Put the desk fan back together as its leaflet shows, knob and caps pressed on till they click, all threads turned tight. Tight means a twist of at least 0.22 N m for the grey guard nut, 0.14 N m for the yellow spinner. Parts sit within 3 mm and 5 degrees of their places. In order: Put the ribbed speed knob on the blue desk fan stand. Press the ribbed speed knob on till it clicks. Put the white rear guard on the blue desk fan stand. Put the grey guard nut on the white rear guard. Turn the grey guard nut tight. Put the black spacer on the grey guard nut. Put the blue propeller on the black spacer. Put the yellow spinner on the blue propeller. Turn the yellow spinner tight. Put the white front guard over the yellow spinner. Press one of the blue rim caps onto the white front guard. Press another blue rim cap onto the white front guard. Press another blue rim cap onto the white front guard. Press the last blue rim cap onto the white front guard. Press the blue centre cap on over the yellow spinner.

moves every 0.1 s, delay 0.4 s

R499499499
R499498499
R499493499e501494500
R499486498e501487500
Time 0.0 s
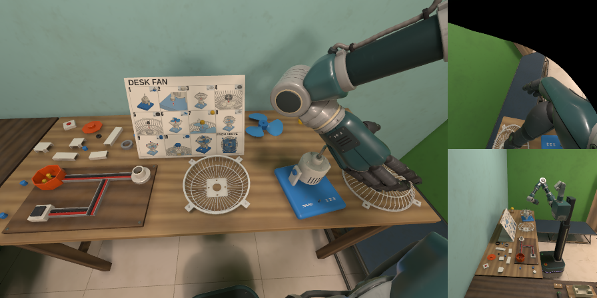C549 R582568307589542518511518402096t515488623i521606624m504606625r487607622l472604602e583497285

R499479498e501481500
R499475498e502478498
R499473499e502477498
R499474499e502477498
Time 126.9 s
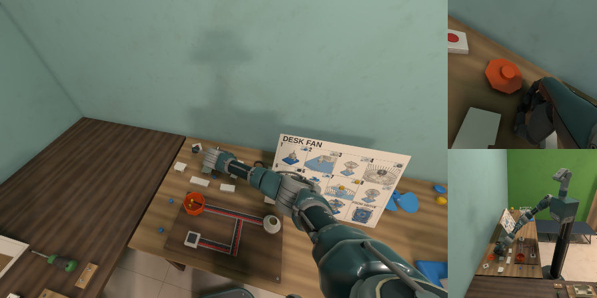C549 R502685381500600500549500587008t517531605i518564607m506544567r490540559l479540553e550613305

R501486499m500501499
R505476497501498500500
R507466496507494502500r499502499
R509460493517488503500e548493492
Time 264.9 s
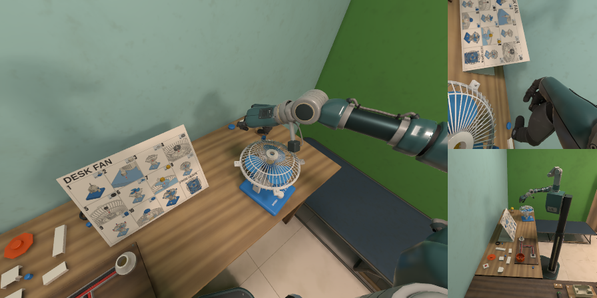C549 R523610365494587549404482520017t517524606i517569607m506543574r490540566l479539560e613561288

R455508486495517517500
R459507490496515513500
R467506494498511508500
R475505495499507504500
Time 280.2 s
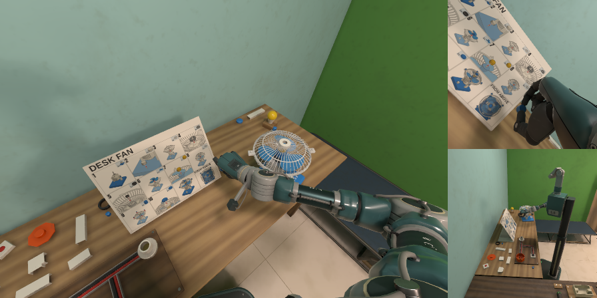C549 R507641350483586547432455558004t518534606i518560607m507545562r490543556l478542551e607594281

R538479491496495490500
R527486495493491491500
R520489497492489491500
R518489498492488492500
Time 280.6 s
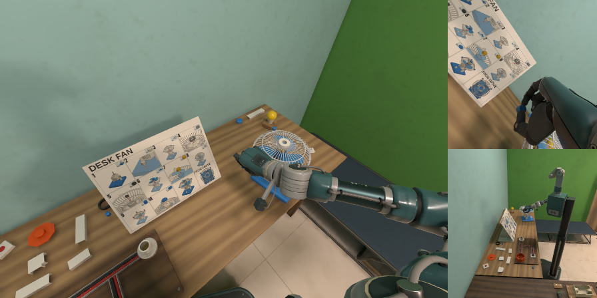C549 R525631345492588547428462559004t518534606i518560607m507545562r490543556l478542551e620574272

R517490497491488493500
R516492497489488494500
R515493497489487495500
R517492498488485495500
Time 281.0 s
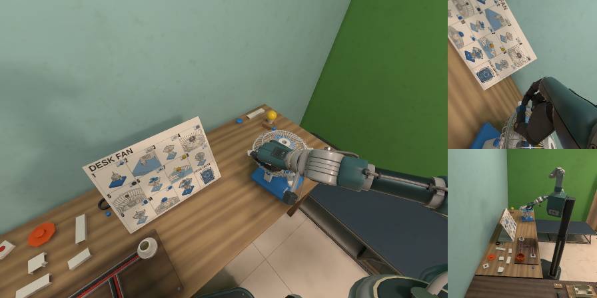C549 R537625343499593538417478552004t518534606i518560607m507545562r490543556l478542551e623563267

R523491498484480495500
R528490499481476496500
R530493501483475499500
R526498504487477500500e491507523
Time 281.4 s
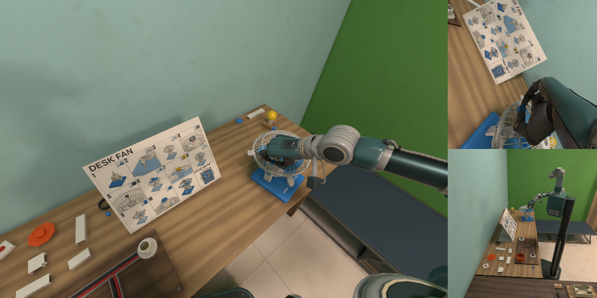C549 R545622342501598522407493536004t518534606i518560607m507545562r490543556l478542551e623561266

R513506508492483500500e490510522
R501509509496489500500e490512520
R496509505e493509513
R498503501500498499500
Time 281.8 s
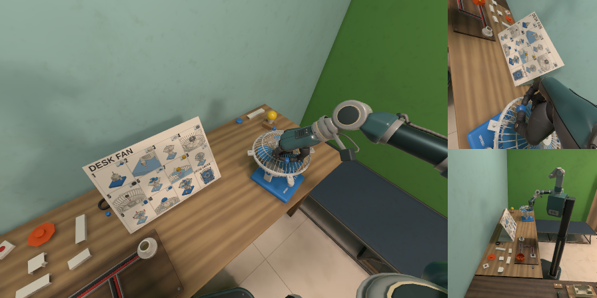C549 R556619341500600502400500507004t518534606i518560607m507545562r490543556l478542551e620564273

hold
hold
R504506489501501500500
R507513480503500500500t501510496i502489494
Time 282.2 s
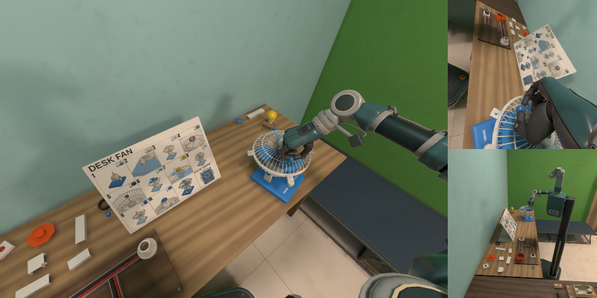C549 R557622344500600497400500493004t518534606i518560607m507545562r490543556l478542551e617567278

R508516478503500500500t501511495i502489493
R505514484502500500500t501512495i502488493
R502512491t501512494
R500511496
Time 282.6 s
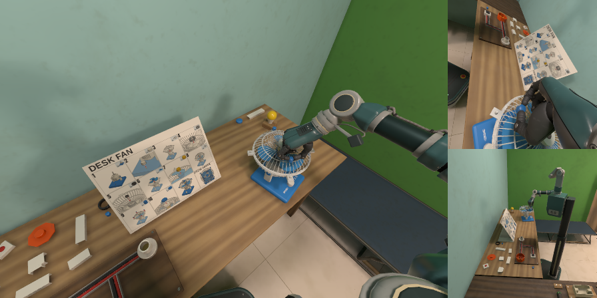C549 R559625341500600499400500494004t518534606i519560607m507545562r490543556l478542551e619566274

R499511497t501508496i502492495
R499510497t501505498i501494497r500501499
R500506497
hold
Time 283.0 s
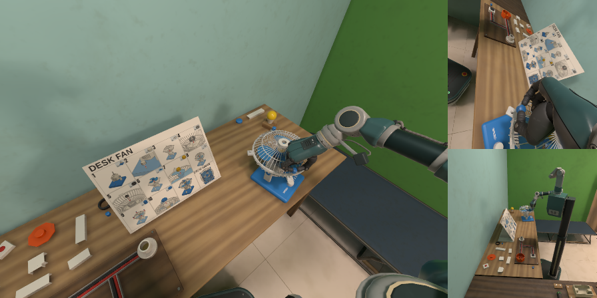C549 R560630337500600500400500494004t517534607i518560607m507545562r490543556l478542551e621565271

hold
hold
R498501500501500500500
R497502500
